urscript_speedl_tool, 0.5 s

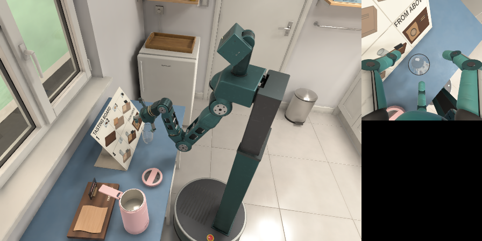R -157 905 982, -17 88 44, 98 12 13, 100, tips 0 -58 152, 50 29 152, -50 29 153. Base. Camera 1074, 3 67 74, 100 -4 0

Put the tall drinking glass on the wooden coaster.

speedl(in_tool([-0.043, 0.008, 0.077, 0.00, 0.00, 0.00]), a=5)
rq_move(98)
set_thumb([0.000, 0.007, 0.000])
set_index([-0.004, -0.003, 0.000])
set_middle([0.005, -0.003, 0.000])
set_base([0.000, 0.000, 0.000])
